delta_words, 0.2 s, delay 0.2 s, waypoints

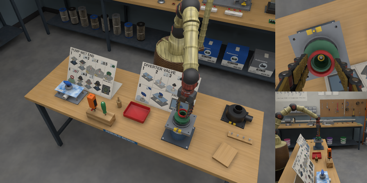R 247 1018 803, 0 100 1, -78 -1 63, 56. Base. Camera 1259, -1 72 69, 100 2 0

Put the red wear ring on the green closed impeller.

R down 9 close 11 B500500500
